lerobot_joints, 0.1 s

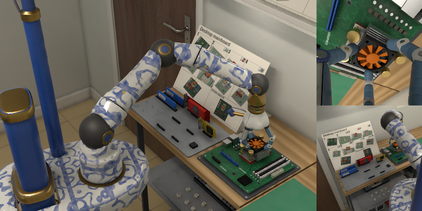R joints -27 58 -59 81 51 68 -51, 607 -63 69, 3 -1 -100, 97 24 2, 61, tips 0 -30 145, 37 20 146, -38 20 147. Torso joints 538. Base. Camera -156 -1246 1212, 27 77 -57, 94 -35 -4
{"j1.pos": -27.2, "j2.pos": 57.6, "j3.pos": -58.8, "j4.pos": 81.4, "j5.pos": 50.9, "j6.pos": 67.7, "j7.pos": -51.3, "grip.pos": 43, "thumb_x.pos": 0.0, "thumb_y.pos": -30.0, "thumb_z.pos": 145.2, "index_x.pos": 37.2, "index_y.pos": 20.2, "index_z.pos": 146.0, "middle_x.pos": -37.7, "middle_y.pos": 20.3, "middle_z.pos": 146.6, "t1.pos": 537.7, "forward.pos": 0.0, "left.pos": 0.0, "turn_left.pos": 0.0}

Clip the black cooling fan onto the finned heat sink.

{"j1.pos": -27.2, "j2.pos": 57.6, "j3.pos": -58.8, "j4.pos": 81.5, "j5.pos": 50.9, "j6.pos": 67.6, "j7.pos": -51.3, "grip.pos": 53, "thumb_x.pos": 0.0, "thumb_y.pos": -43.0, "thumb_z.pos": 146.2, "index_x.pos": 41.2, "index_y.pos": 24.2, "index_z.pos": 146.0, "middle_x.pos": -41.4, "middle_y.pos": 23.0, "middle_z.pos": 146.6, "t1.pos": 537.7, "forward.pos": 0.0, "left.pos": 0.0, "turn_left.pos": 0.0}
